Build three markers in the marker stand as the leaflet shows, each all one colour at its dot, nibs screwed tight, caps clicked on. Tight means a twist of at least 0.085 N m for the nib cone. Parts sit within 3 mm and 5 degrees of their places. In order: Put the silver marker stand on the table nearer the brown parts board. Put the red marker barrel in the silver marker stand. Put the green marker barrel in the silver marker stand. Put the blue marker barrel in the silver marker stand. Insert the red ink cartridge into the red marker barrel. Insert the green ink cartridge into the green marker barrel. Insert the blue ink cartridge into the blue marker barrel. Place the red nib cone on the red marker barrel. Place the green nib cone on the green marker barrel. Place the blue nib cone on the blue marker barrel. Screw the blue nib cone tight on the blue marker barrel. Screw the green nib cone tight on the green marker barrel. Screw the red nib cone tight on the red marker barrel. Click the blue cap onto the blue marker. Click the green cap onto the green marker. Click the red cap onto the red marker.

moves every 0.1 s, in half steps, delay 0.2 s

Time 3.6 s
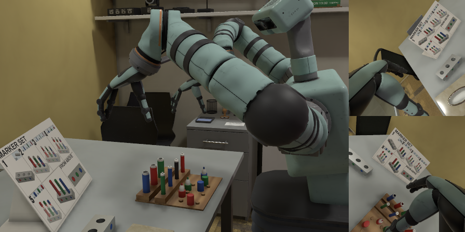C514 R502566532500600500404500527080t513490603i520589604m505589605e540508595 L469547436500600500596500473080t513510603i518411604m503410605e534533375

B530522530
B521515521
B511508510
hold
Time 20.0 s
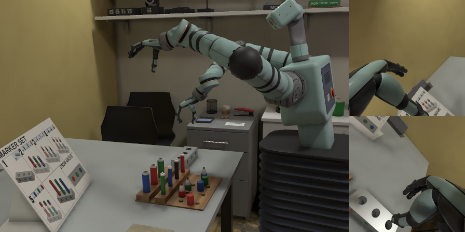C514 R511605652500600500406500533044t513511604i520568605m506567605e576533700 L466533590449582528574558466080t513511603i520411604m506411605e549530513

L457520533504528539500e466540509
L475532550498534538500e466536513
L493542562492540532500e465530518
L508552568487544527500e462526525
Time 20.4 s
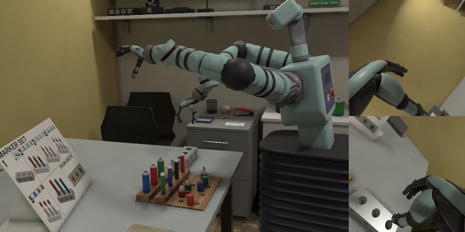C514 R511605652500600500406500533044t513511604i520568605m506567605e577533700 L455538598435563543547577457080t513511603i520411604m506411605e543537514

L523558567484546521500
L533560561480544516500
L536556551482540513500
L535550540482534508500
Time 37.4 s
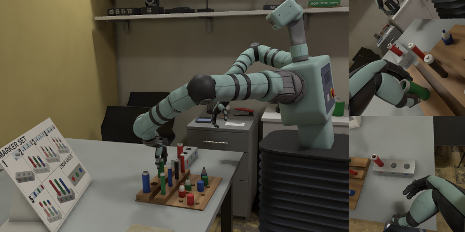C514 R549609660510564424437563545044t513511604i520568605m506567605e604538736 L483632595500600499463499407026t513481605i520443606m505441606e521550537

Lt500499499i500502499m500506499
L503498499t501494498i499505498m500502499
Lt501489497i499506498m500503498
Li499505499m500501499
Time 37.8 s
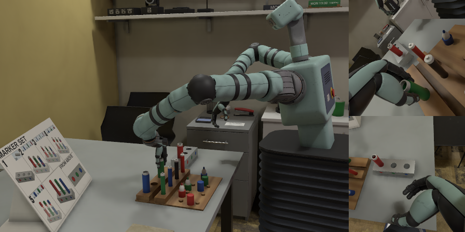C514 R550609660510564424436563545044t513511604i520568605m506567605e604538736 L483632595500600499463499407021t512480605i520447606m505447606e521550537

Lm500502499
Lt501491498
hold
hold
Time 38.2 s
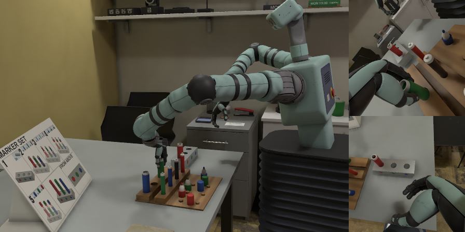C514 R549609660510564424436563545044t513511604i520568605m506567605e604538736 L483632595500600499463499407020t512479605i520446606m505446605e521550537

L502496501
L502492501
L504482502
L504472500
L503464499
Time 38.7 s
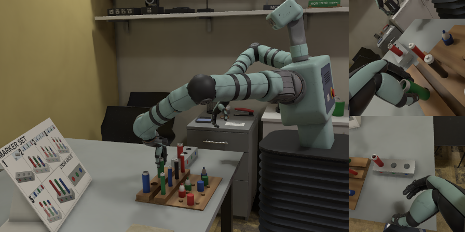C514 R549609660510564424437563545044t513511604i520568605m506567605e604538736 L483631595500600499463499407020t512479605i520446606m505446605e522549537

L504456502
L506436510
L510416519
L518410537
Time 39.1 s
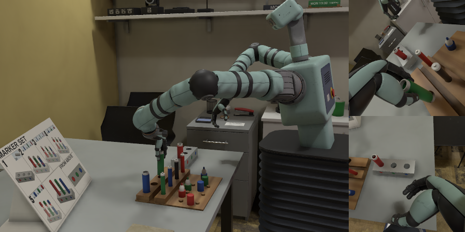C514 R549609660510564424437563545044t513511604i520568605m506567605e604538736 L484621596500600499463499407020t512478605i520446606m505446605e523544535

L527414558500498500500
L535430574
L538448585
L541464591501498498500e481482547
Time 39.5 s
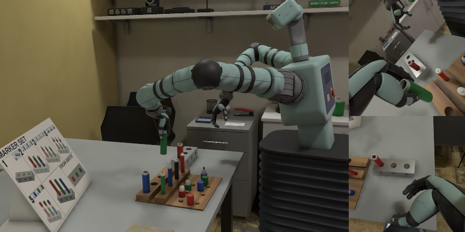C514 R550609660510564424436563545044t513511604i520568605m506567605e604538736 L489603608499600499464499407020t512478605i520446606m505446605e524537536

L543476596
L545492597t502491498i499507498m500504499
L544506595
L543524592502498501500
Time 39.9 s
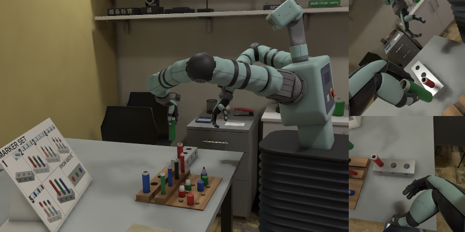C514 R549609660510564424437563545044t513511604i520568605m506567605e604538736 L498599629500600499465499406020t512478605i520446606m505446605e520533547

L542542587
L535562574502498501500
L527574556
L517568532502498501500
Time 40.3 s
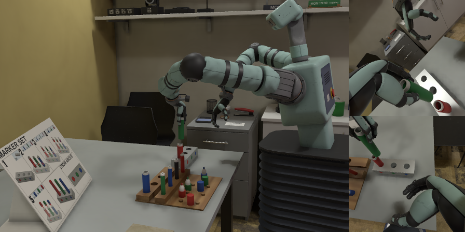C514 R550609660510564424436563545044t513511604i520568605m506567605e604538736 L506608648500600499466499406020t513479605i521447606m505446606e515537562

L507552513
L504528502
L504508497
hold
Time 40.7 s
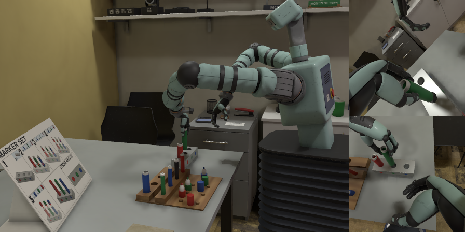C514 R550609660510564424437563545044t513511604i520568605m506567605e604538736 L508620653500600499467499406020t513479605i521447606m505446606e514543568

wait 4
L501496498
hold
hold
L501506498501500498500
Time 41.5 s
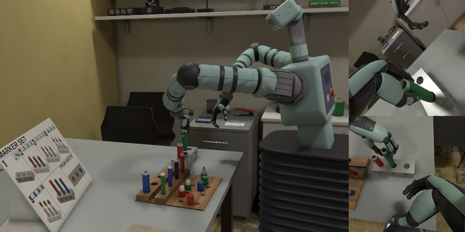C514 R550609660510564424436563545044t513511604i520568605m506567605e604538736 L508620653500600500467500406020t513479605i521447606m505446606e514543568

L500514500502500496500
L500510500
L503504499
L503506499
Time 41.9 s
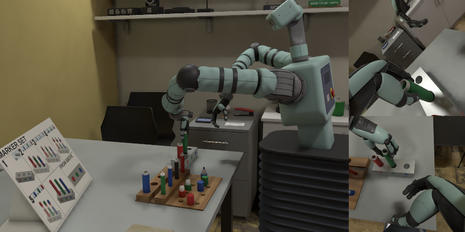C514 R550609660510564424437563545044t513511604i520568605m506567605e604538736 L508623653501600500467501406020t513479605i521447606m505446606e513546568

L503510499
L503520499
L503532499
L501536498
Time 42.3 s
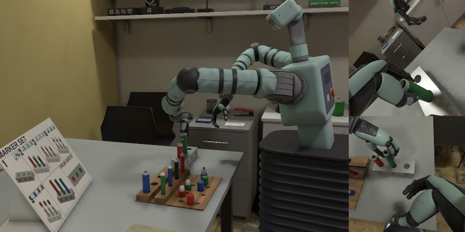C514 R550609660510564424436563545044t513511604i520568605m506567605e604538736 L508625653501600501467501406019t513478605i521447606m505446606e513547569

L499532497t500492498m500504498
L502520496
hold
hold
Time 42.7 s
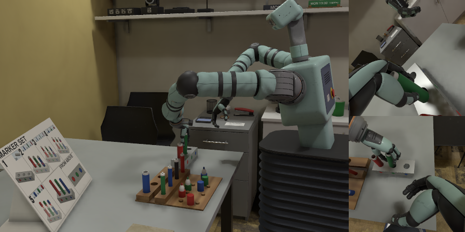C514 R550609660510564424436563545044t513511604i520568605m506567605e604538736 L508631653501600501467501406018t513478604i521447606m505446605e513551570

hold
L501488498
L501472498
L503462499
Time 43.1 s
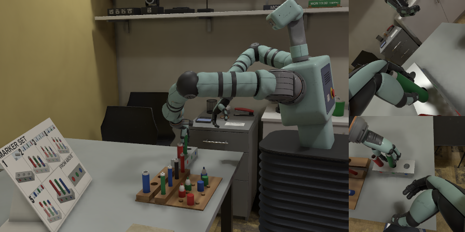C514 R550609660510564424436563545044t513511604i520568605m506567605e604539736 L508631653501600500467501406019t513478604i521447606m505446605e513551570

L503460499
L503460499
L503466499
L503478499
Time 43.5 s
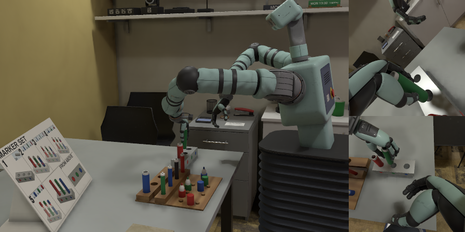C514 R550609660510564424436563545044t513511604i520568605m506567605e604538736 L508623652501600500467501406019t513478604i521447606m505446605e513545568

hold
hold
hold
L501510498507500495500
L499522497515500490500
